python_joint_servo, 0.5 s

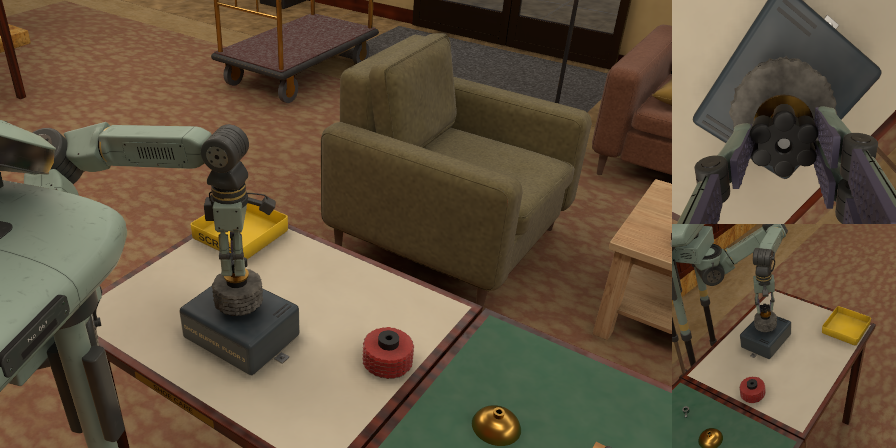R joints -38 113 66 121 58 97 -18, 532 -181 205, -1 0 -100, -95 -30 0, 43. Torso joints 614. Base. Camera -506 -698 1047, 80 24 -55, 29 -96 1
arm.servo_j([-0.658, 1.971, 1.146, 2.106, 1.004, 1.700, -0.307])
arm.gripper.move(0.043)
torso.move(0.614)
base.move(0.000, 0.000, 0.000)

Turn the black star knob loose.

arm.servo_j([-0.662, 1.979, 1.143, 2.108, 1.006, 1.694, -1.398])
arm.gripper.move(0.034)
torso.move(0.615)
